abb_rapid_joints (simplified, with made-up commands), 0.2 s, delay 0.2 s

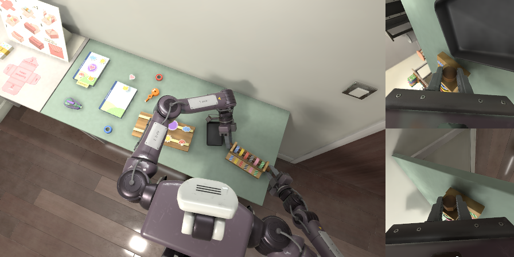R joints 70 110 -122 135 2 -3 -1, 354 -278 45, 65 42 -63, -74 18 -64, 26. L joints 84 5 -111 60 -69 56 56, 414 -55 45, -65 -42 -63, 74 -17 -65, 29. Torso joints 693. Base. Camera 81 33 1151, 30 10 -95, 33 -94 1
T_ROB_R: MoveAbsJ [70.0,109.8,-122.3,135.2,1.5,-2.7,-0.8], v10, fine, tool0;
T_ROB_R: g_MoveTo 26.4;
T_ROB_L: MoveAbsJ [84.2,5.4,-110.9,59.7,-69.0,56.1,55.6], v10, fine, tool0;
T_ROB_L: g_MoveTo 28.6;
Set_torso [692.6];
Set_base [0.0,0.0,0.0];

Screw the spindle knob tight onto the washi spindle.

T_ROB_R: MoveAbsJ [74.4,100.8,-102.8,127.8,-37.0,8.1,31.7], v400, fine, tool0;
T_ROB_R: g_MoveTo 17.5;
T_ROB_L: MoveAbsJ [82.1,22.1,-100.2,86.9,-57.9,26.2,59.6], v600, fine, tool0;
T_ROB_L: g_MoveTo 19.3;
